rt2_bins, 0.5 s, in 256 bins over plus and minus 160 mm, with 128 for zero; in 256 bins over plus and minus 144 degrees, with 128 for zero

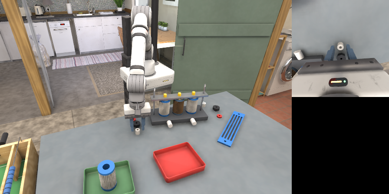R 593 -310 34, 0 0 -100, -30 -95 0, 38. Camera 1187 -577 583, -76 40 -51, 46 89 0

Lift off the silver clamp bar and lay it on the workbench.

0 125 163 203 128 128 150 126
